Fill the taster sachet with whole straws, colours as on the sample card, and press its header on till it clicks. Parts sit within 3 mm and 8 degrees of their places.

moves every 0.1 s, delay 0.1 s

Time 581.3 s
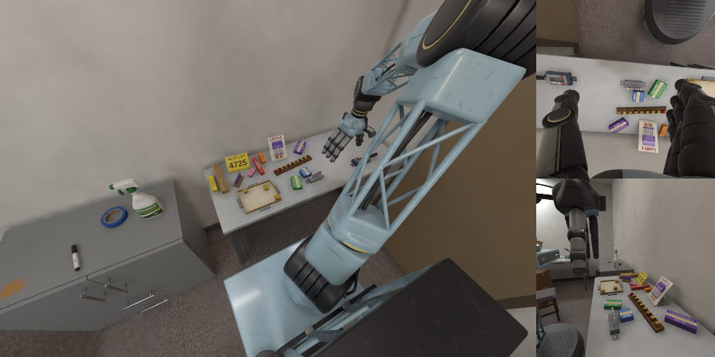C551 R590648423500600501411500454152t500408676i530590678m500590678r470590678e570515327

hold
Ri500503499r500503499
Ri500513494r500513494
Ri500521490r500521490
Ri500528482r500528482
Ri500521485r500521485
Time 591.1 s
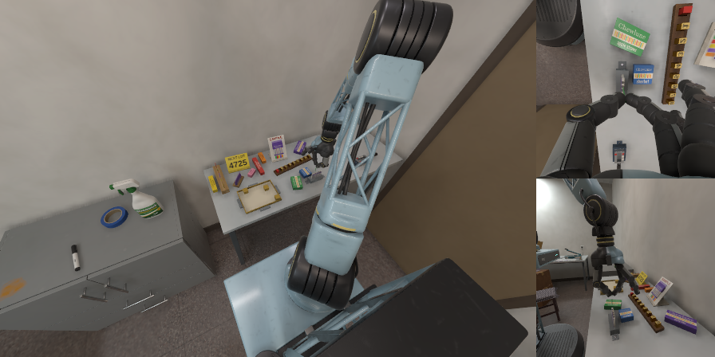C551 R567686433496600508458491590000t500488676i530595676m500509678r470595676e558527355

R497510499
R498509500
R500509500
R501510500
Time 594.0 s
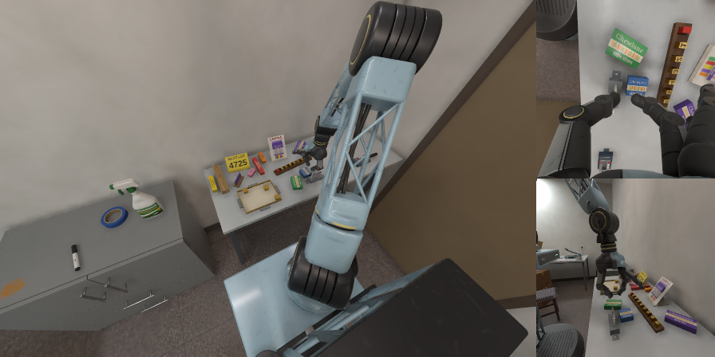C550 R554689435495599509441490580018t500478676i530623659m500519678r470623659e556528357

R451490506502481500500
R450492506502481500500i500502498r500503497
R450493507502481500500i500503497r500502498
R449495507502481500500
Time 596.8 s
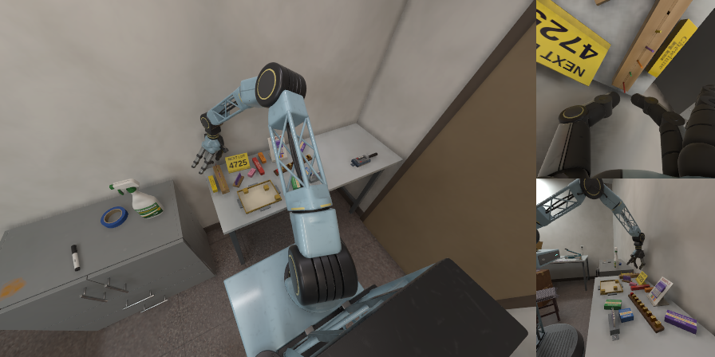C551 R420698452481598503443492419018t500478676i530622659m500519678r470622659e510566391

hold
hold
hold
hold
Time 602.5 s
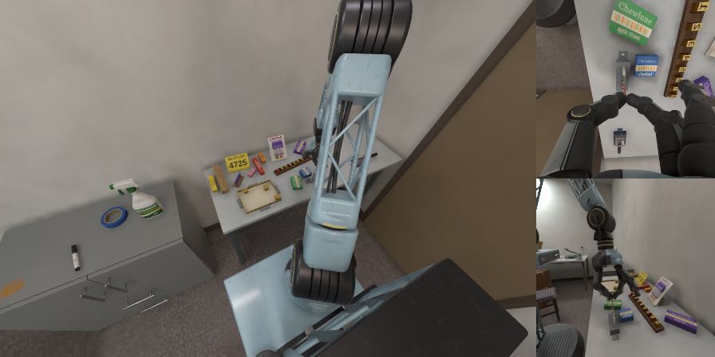C551 R568689434512598514457492590000t500489675i530595677m500510677r470595676e545527359

R501511500
R500512500
R500516499
R500518499
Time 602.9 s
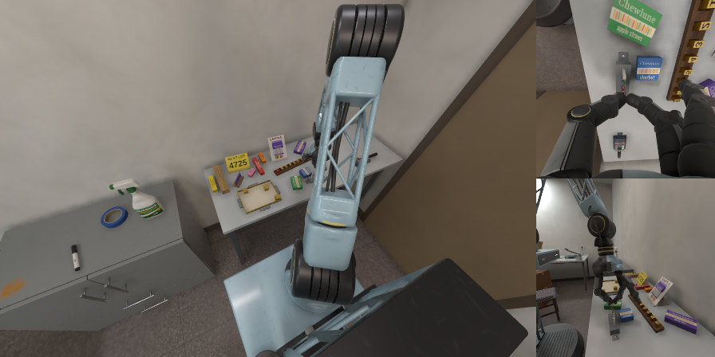C551 R569694434512598514457492590000t500489675i530595677m500510677r470595676e545529362

R500517500
R500513500
R500507500
hold
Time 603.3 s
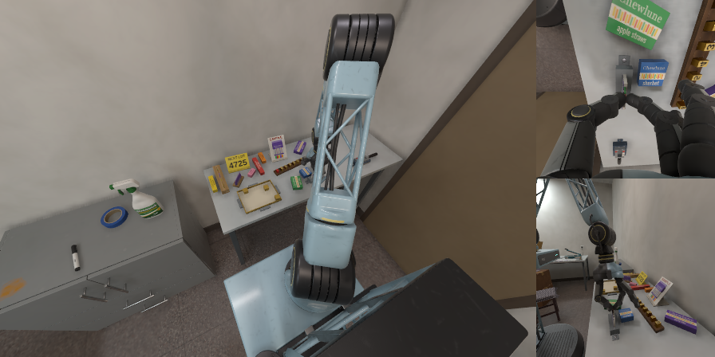C551 R569701434512598514457492590000t500489675i530595677m500510677r470595676e545534366

hold
hold
R500500500t500504499m500495498
R500501500t500499500m500499500
Rm500501500
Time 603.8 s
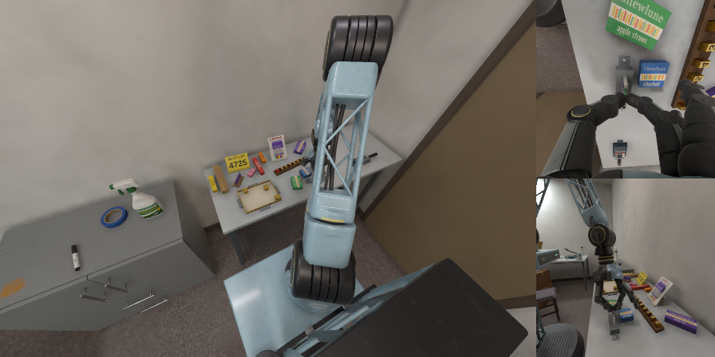C551 R569701434512598514457492590000t500489676i530595677m500511678r470595676e545534367

R500501500
R500498500t500499500m500501500
R500494500m500501500
R500487500t500494500i500502499m500505500r500502499
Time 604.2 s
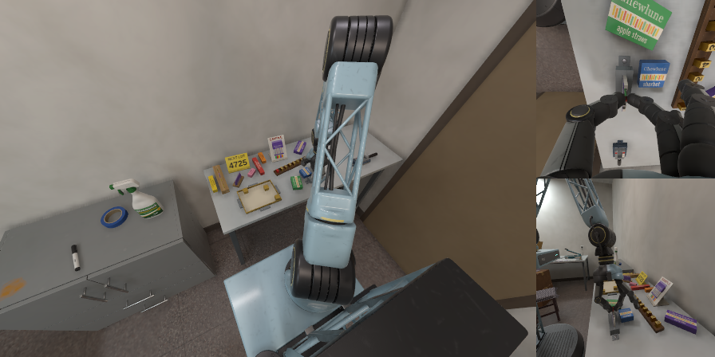C551 R569701434512598514457492590002t500487676i530595677m500512678r470595676e545533366

R498483499t500491500i500516491m500508500r500515492
R492479498i500517491r500517491
R483478497500500501500i500517490m500504500r500517490
R470480496i500515489r500516489
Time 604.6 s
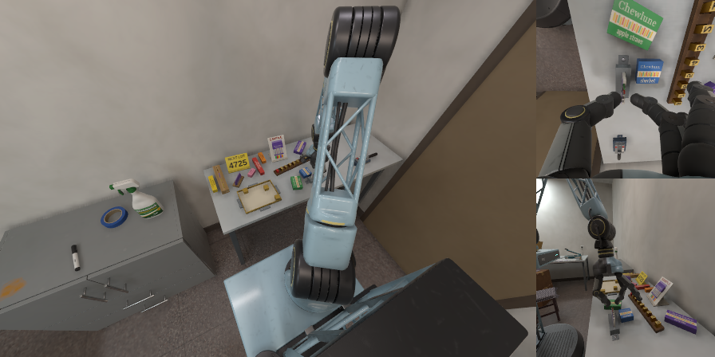C551 R565693433512598515457492590017t500479676i530611668m500519678r470610668e543528360

R459483494499500502500i500511491r500514490
R450487492i500510492r500510492
R448490491499500502500i500506495
R446493491499500502500r500502498e479493490
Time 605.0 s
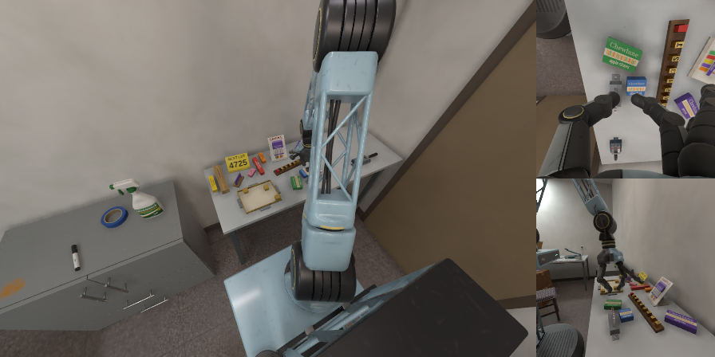C551 R546687430510599514457491590018t500478676i530624658m500519678r470621660e533523355

R447494491498500502500r500505496
R447495492499500502500i500503498
R446496492499500502500r500503497
R446498491499500502500i500503497
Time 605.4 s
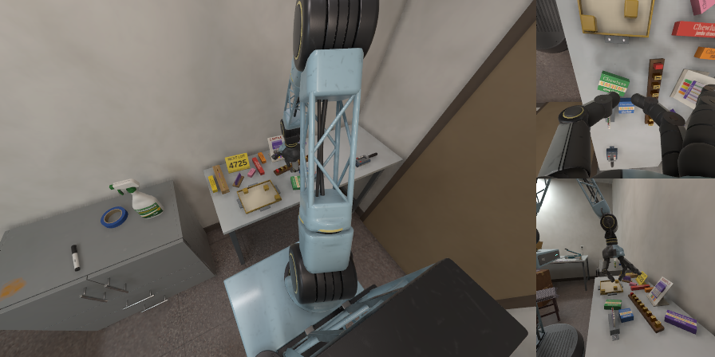C551 R524685427507599513457492590018t500478676i530624658m500519678r470625657e524521351

R446499492499500502500i500501499
R446500492499500502500
R446501492499500502500
R447501491499500502500
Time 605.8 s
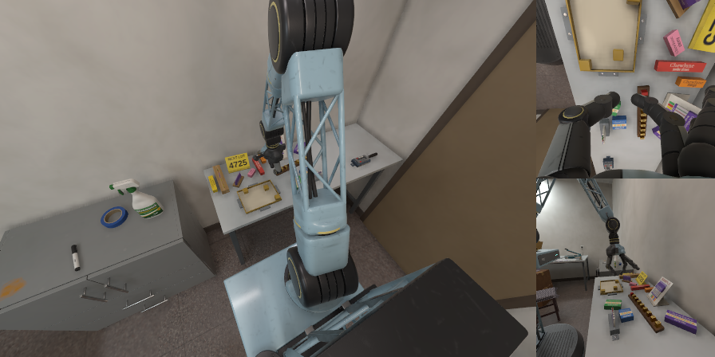C551 R502685423505599511458492590018t500478676i530625657m500519678r470625657e514522349

R447502491499500502500
R446502492499499502500
R446504492499499502500
R447504492499500502500
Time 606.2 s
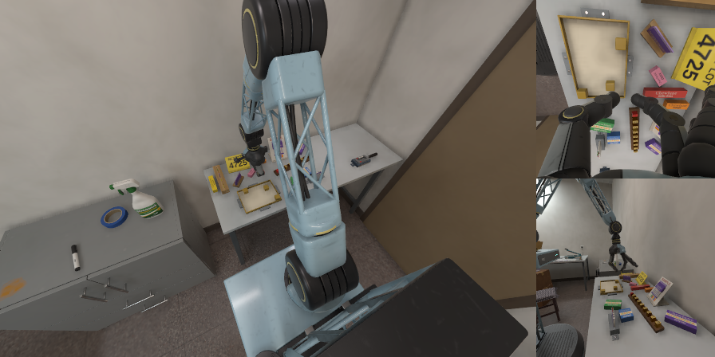C551 R482685420503599510457492590018t500478676i530625657m500519678r470625657e506523349

R447506491499500502500
R447507491500500502500
R447509492500500503500
R448511492
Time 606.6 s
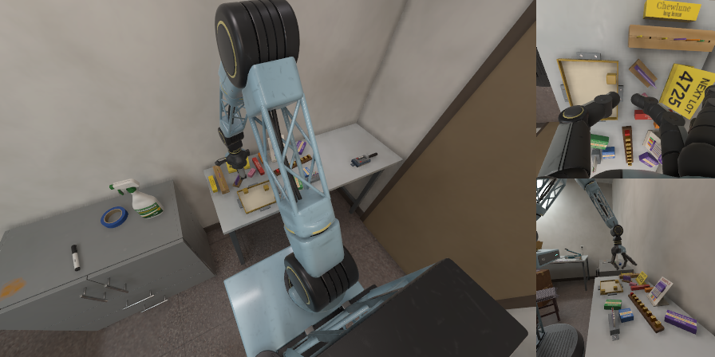C551 R458689415501600509458492590018t500478676i530625657m500519678r470625657e493527349

R451513493499500502500
R458516493499500502500
R469517495499500502500
R482516497500500502500
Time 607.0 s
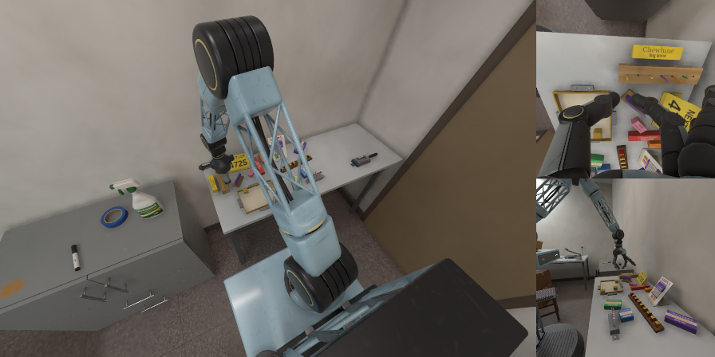C551 R440695412499600508458492590018t500478676i530625657m500519678r470625657e483533351

R491513499500500502500
hold
R500502500
hold
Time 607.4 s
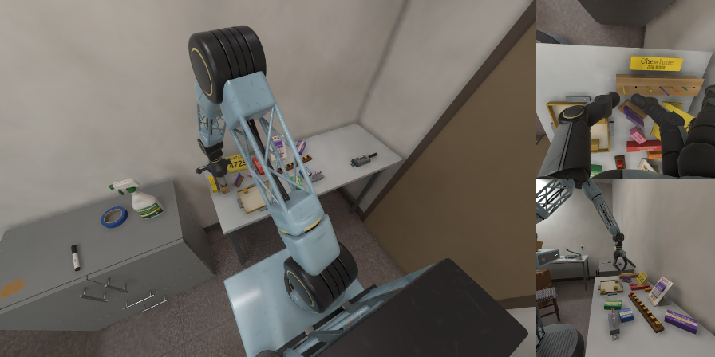C551 R438698412497600508458492590018t500478676i530625657m500519678r470625657e482536353

hold
R500506501t500502500m500499500
R500512500t500505500m500496500
R500515500
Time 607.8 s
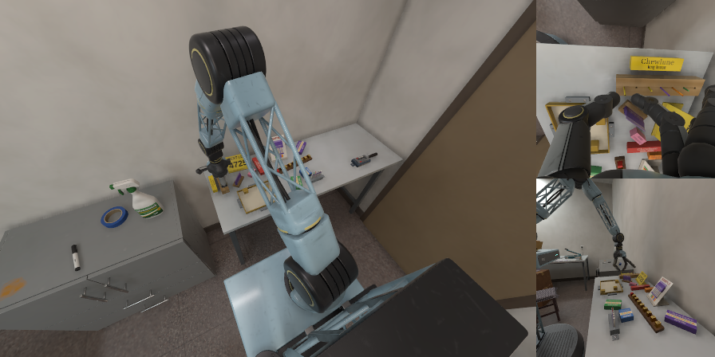C550 R438701412497600508458492590016t500480676i530625657m500519678r470625657e481537354

R500512500t500505500m500496500
R500506500t500505500m500496500
Rt500505500m500496500
R500496500t500505500m500496500
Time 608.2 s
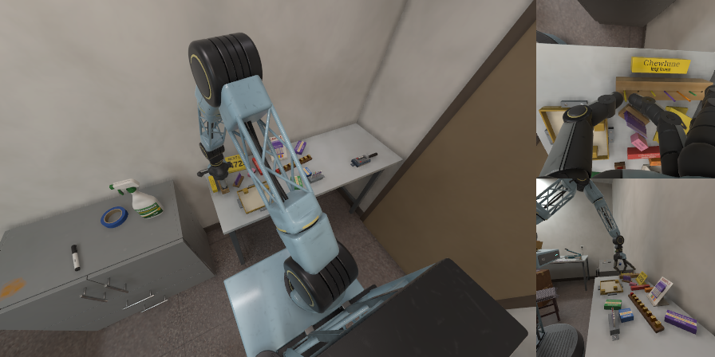C551 R438704412497600508458492590005t500485676i530625657m500514678r470625657e480539355

R501492500t500505500m500495500
R501486500t500505500m500495500
R500482500t500501499m500498499
R499479500t500503498i500497503m500494497r500497503
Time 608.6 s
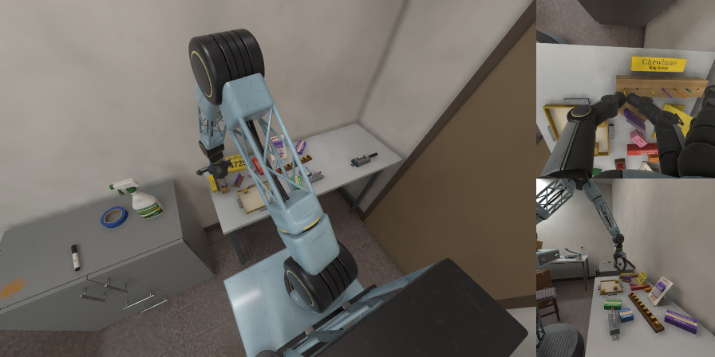C551 R438699412497600508458492590000t500488676i530625657m500512679r470625657e482536353

R501478500t500506497i500493506m500490495r500493506
R509475501t500507497m500489495
R519472503t500507497i500492506r500492506
R533473506i500492506r500492506
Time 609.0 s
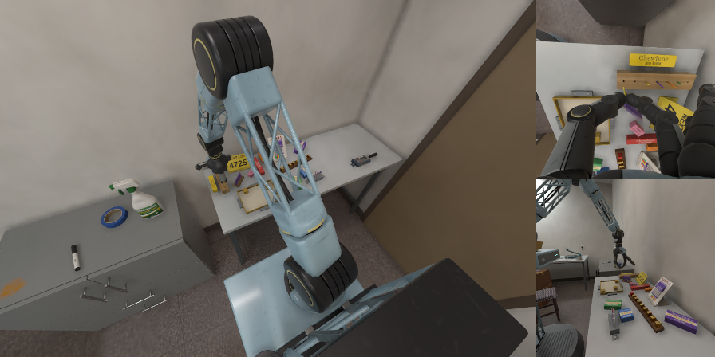C551 R441689413497600508458491590000t500489675i530618663m500510677r470618663e487530349

R544478507i500492506r500492506
R551482509i500492505r500492505
R553485509i500492505r500492505
R554488509i500492505r500492505
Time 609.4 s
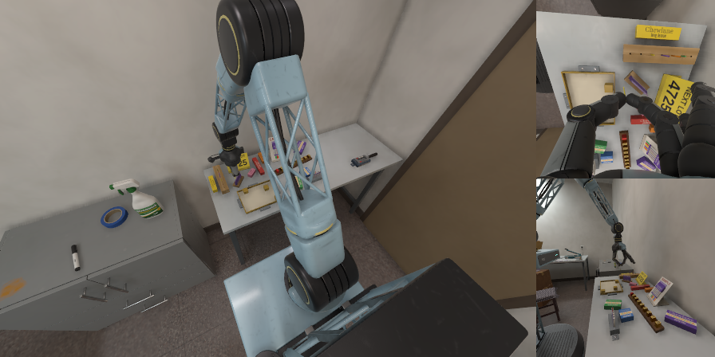C551 R460681416496600508458491590000t500489675i530608669m500510677r470608669e500523346

R554491509499500500500i500492505r500492505
R554492509i500492504r500492505
R554494509
R554494509
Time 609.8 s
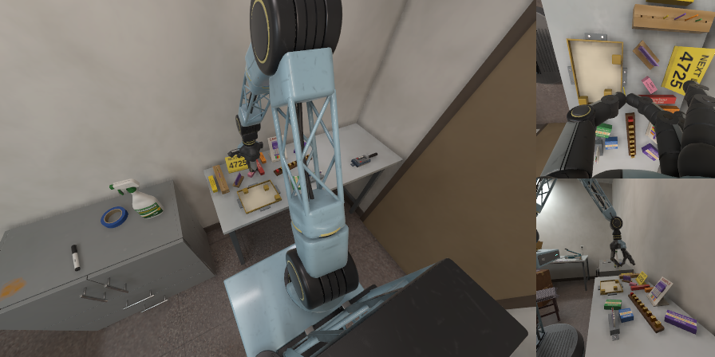C551 R483677420496600507458492590000t500489675i530599675m500510677r470599675e513520346

R555495509i500496502r500499500
R555497509
R555497509
R554498509r500498500
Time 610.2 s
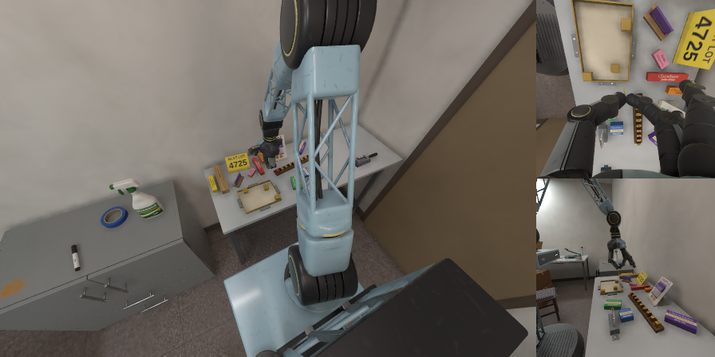C551 R506676424496600507458492590000t500489675i530595676m500510677r470598675e524518346

R554499509
R555500510r500497501
R555500510
R555501509
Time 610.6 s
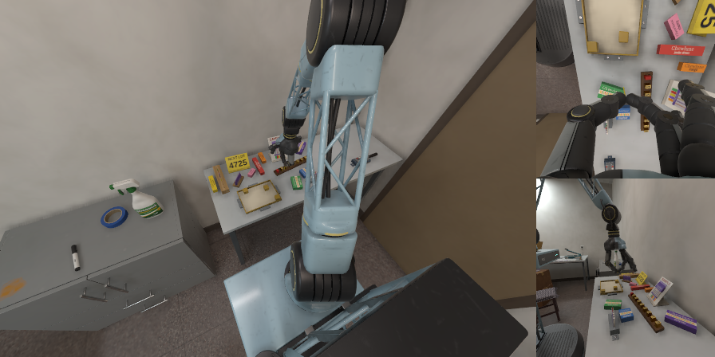C551 R528676428496600507458492590000t500489675i530595677m500510677r470595676e535519347

R554503509
R554505509
R554507509
R553509509
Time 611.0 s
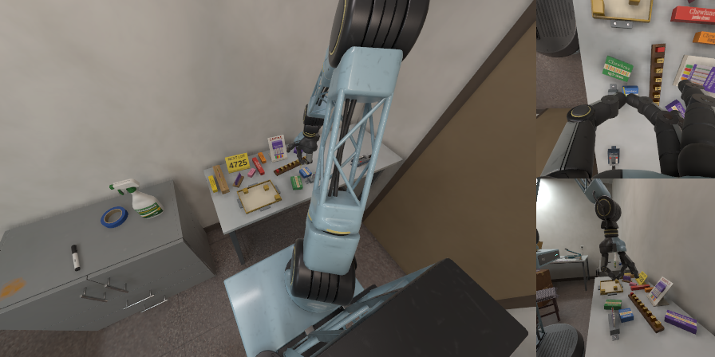C551 R551677432496600507458492590000t500489675i530595677m500510677r470595676e545522350

R551511509
R543514507
R534515505501500500500
R520514503
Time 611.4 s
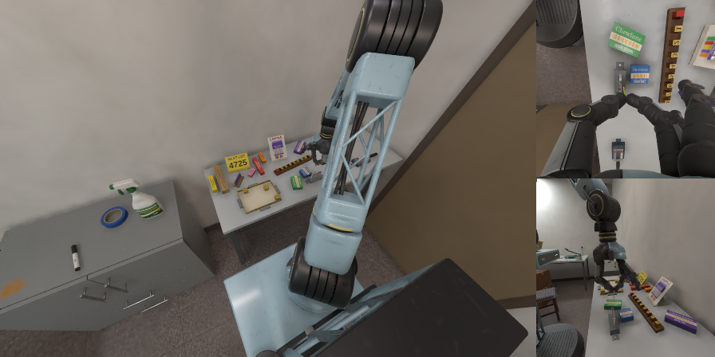C551 R569683435496600507458492590000t500489675i530595677m500510677r470595676e555526355

R510512502
R502507501
hold
R500500499
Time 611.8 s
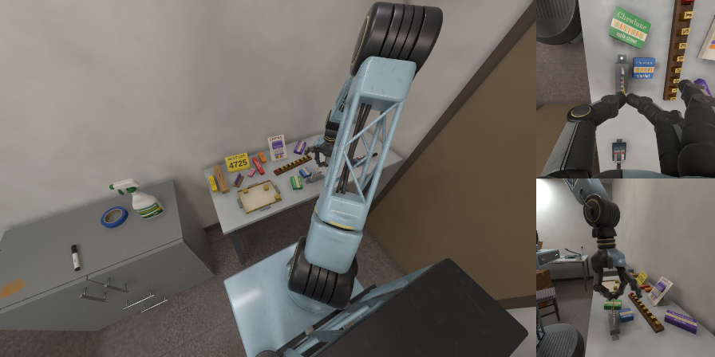C551 R571686436496600508458492590000t500489675i530595677m500510677r470595676e557528357

hold
R500501500
R499506499
R499512498
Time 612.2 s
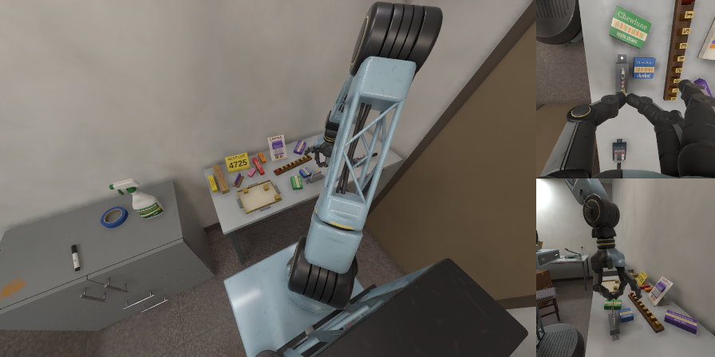C551 R571687435496600508458492590000t500489675i530595677m500510677r470595676e558529358

R500514499
R501512500
R501512501
R500513500
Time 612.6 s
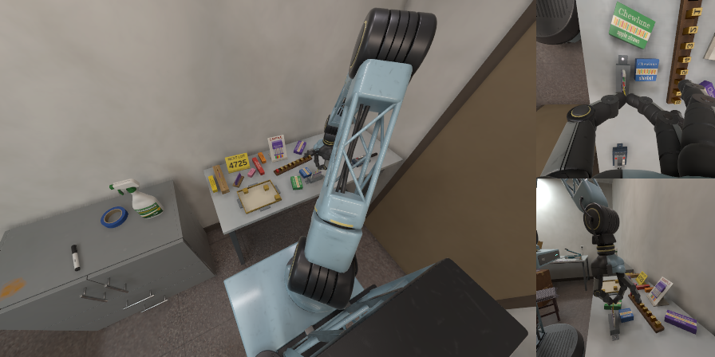C551 R571693435496600508458492590000t500489675i530595677m500510677r470595676e559532361

R499516500
R499518499
R500517499
R500513500
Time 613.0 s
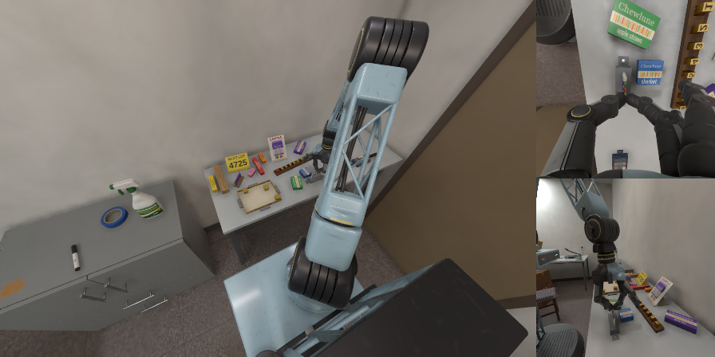C551 R571700435496600507458492590000t500489675i530595677m500510677r470595676e560535365

R500507500
hold
hold
hold
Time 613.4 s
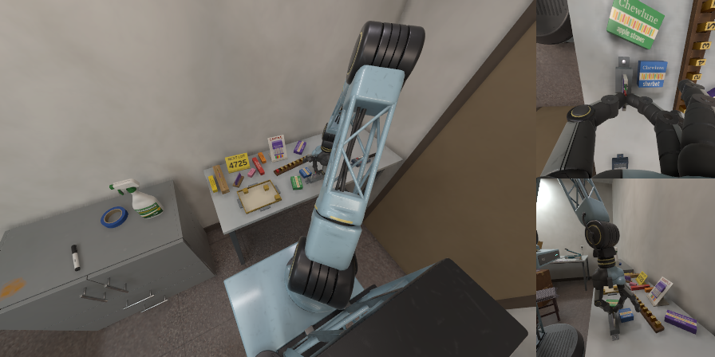C551 R571702435496600508458492590000t500489675i530595677m500510677r470595676e560536366

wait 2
Rt500503499m500495498
R500501500t500500499m500499500
Rt500499500m500501500
Rt500499500
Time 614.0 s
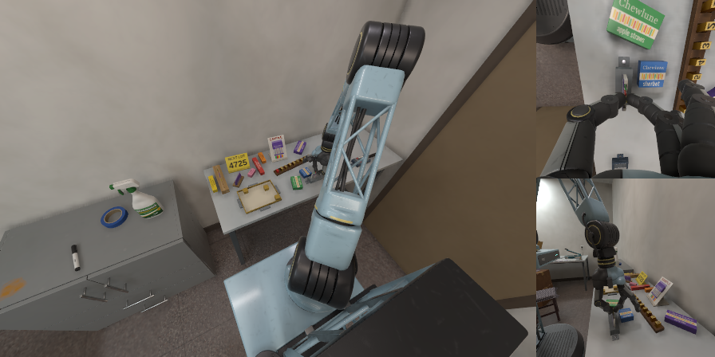C551 R571702435496600508458492590000t500488675i530595677m500511678r470595676e560537366

R500497500t500499500m500501500
R500493500t500499500m500501500
R500488500t500494500i500502499m500505500r500502499
R499483500t500491500i500516491m500508500r500515492
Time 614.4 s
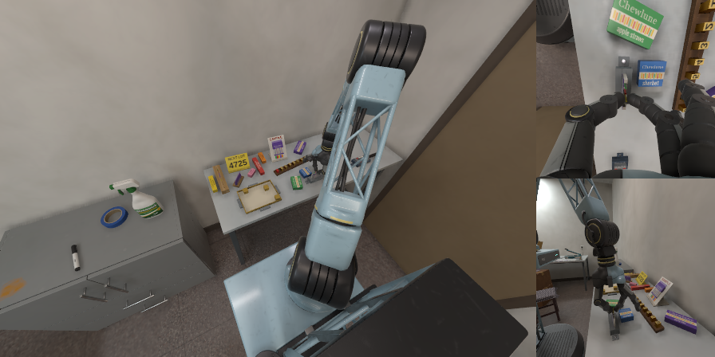C551 R571699435496600508458492590003t500486675i530595676m500513678r470595676e560535365

R492479500500498500500i500519489m500507500r500517491
R483478499500496500500i500519488m500504500r500517490
R470480499500494500500i500516489r500515489
R458482500499493500500i500512491r500513490
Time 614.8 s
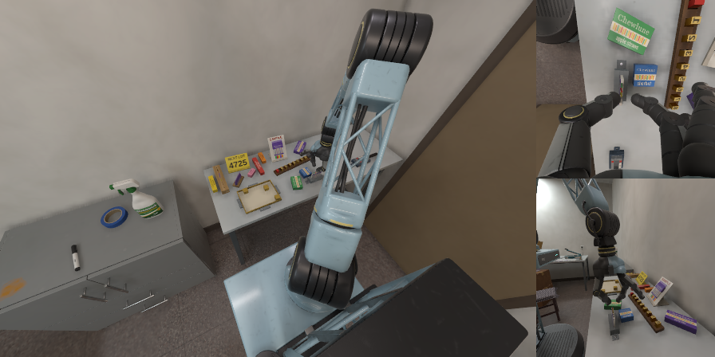C551 R565691435496600508454491588018t500479676i530616664m500519678r470614665e556530360

R450486499499493500500i500508493r500510492
R447489499500493500500r500506495
R447492499500492500500i500503497
R446493500500492500500i500503497
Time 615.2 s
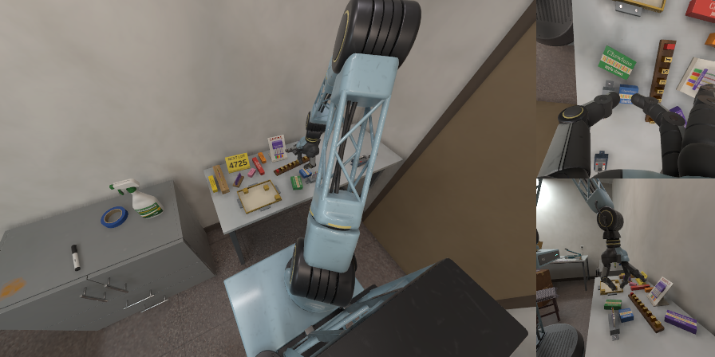C551 R544686435496600507444492583018t500478676i530620661m500520678r470624657e545526357

R445496499500492500500i500503497
R446496499500493500500i500503497
R446497499500493500500i500503497
R446498500500493501500i500506495
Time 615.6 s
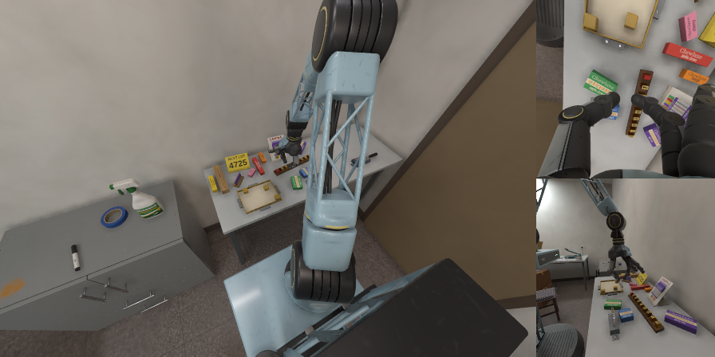C551 R521684434495600507436492576018t500478676i530619662m500520678r470624657e535525357

R446499499499492501500
R447499499500492500500i500504497
R446500499500492500500i500503497
R445501499500493500500
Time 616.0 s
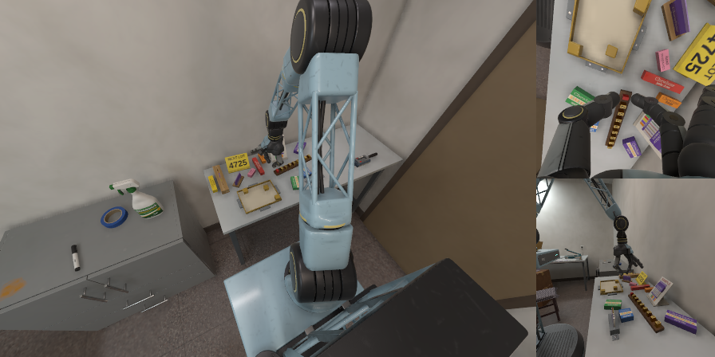C551 R499684434495600506428492569018t500478676i530623659m500520678r470624657e525526358

R446502500500493501500
R446502500500492501500
R446503499500492500500
R446504499500493500500
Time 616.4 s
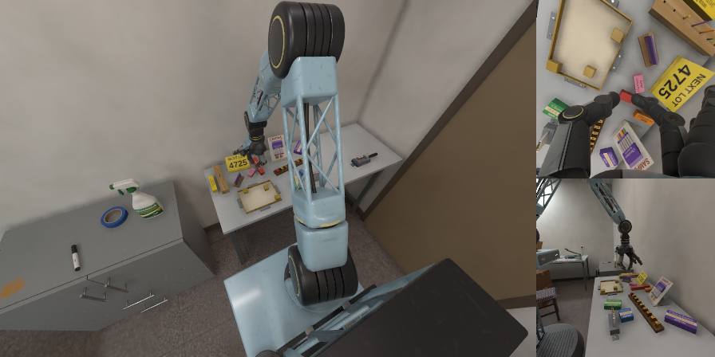C551 R476685433494600505421492561018t500478676i530624657m500520678r470624657e514529360

R446505499500493500500
R446506500500493501500
R446508499500492501500
R447509499501492501500
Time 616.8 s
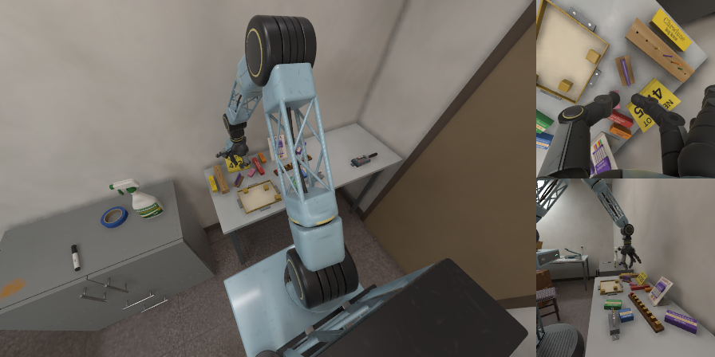C551 R454687433493600504415492552018t500478676i530624657m500520678r470624657e504535363

R448511499501492500500
R451514499501493500500
R458517500500493501500
R469517500500493501500
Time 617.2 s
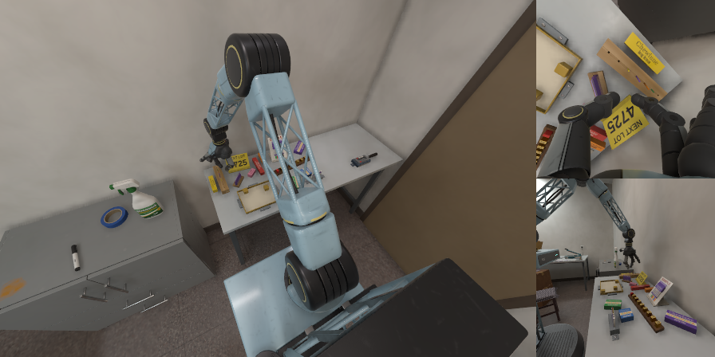C551 R434693432493600503410492543018t500478676i530624657m500520678r470624657e493542367

R482515500500493501500
R490512500501495501500
R497507500
R500502500500499500500
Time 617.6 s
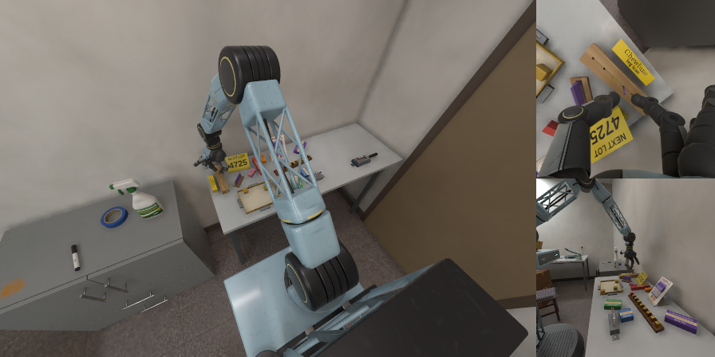C551 R428698432492600503407492536018t500478676i530624657m500520678r470624657e489547370

hold
hold
R501507500t500501500m500499500
R501513500t500504500m500496500
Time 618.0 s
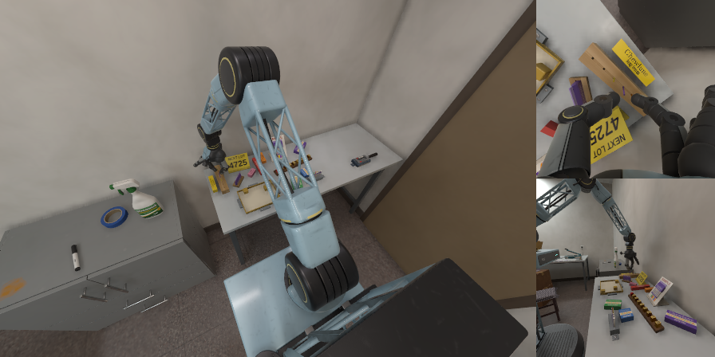C550 R428699432492600503407492536018t500478676i530624657m500520678r470624657e489547370

R501516500
R500512501t500504500m500496500
R500506500t500504500m500495500
Rt500504500
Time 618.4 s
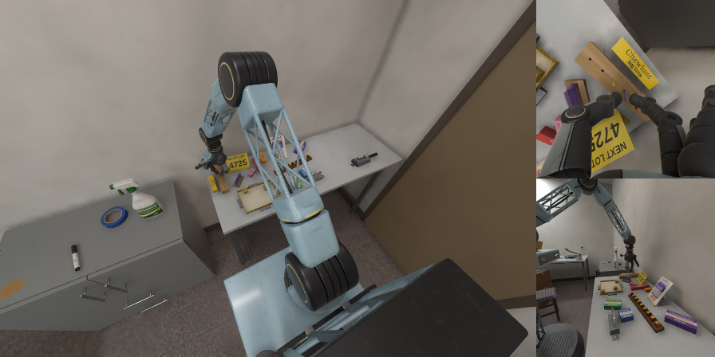C551 R428704432493600503407492536009t500482675i530624657m500515678r470624657e488550372

R500496500t500504500m500495500
R500491500t500504500m500495500
R500486500t500504500m500495500
R500483500t500504500m500495500
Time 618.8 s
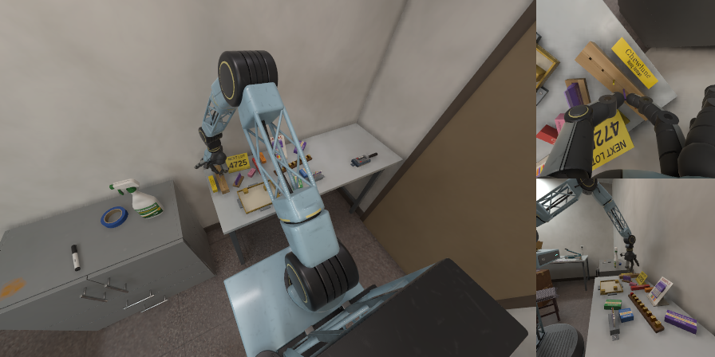C551 R429701432493600503407492536001t500486676i530624657m500510678r470624657e489549371

R500479500t500501499i500499501m500496498r500500501
R502478500t500504498i500495505m500492496r500496503
R509475500500502500500t500506497i500493506m500489494r500493506
R519472501500504500500t500507497i500493506r500493506
